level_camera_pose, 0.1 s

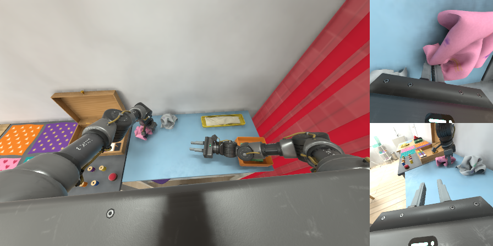R 43 683 282, -94 28 20, 20 0 98, 29. L -261 824 479, -4 99 14, -93 -9 35, 5. Base. Head -5 57. Camera 839, 0 84 54, 100 0 0
R511671320406528520520500598029 L435706370496599514407491535005 B500500500 E500500

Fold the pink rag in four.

R511671321406528520520500598029 L433707371496599514407491535000 E501500
